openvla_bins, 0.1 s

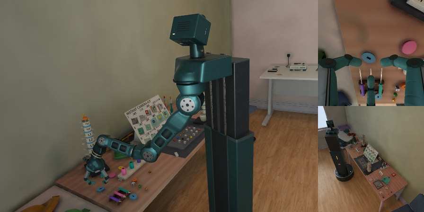R -323 416 1316, 12 94 33, 90 -24 35, 47, tips 0 -32 136, 28 16 137, -28 16 136. Base. Camera 841, -12 -94 -33

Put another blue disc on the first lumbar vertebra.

124 135 127 128 128 128 81 128 128 128 128 128 128 128 128 128 128 128 128
